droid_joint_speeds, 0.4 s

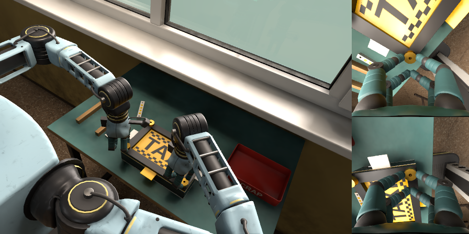R joints 78 79 -79 134 -92 91 61, 350 -273 79, 0 0 -100, -99 12 0, 19, tips 19 -17 130, 19 18 131, -19 5 126, -19 -5 126. L joints 91 9 -92 107 -90 88 -48, 335 -54 78, 0 0 -100, -83 -56 0, 19, tips 19 17 131, 19 -18 131, -19 -6 126, -19 6 126. Torso joints 579. Base. Camera -11 -420 731, 62 32 -72, 55 -83 10

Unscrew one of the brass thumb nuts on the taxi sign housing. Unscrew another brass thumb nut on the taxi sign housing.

[0.10, 0.16, -0.11, 0.11, 0.04, -0.03, -2.27, 0.97, 0.000, -0.002, 0.003, 0.000, 0.002, 0.002, 0.000, 0.003, 0.003, 0.000, -0.003, 0.002, 0.00, -0.13, 0.00, -0.08, 0.00, 0.00, 2.27, 0.96, 0.000, 0.008, 0.005, 0.000, -0.012, 0.008, 0.000, -0.014, 0.008, 0.000, 0.014, 0.007, 0.000, 0.000, 0.000, 0.000]
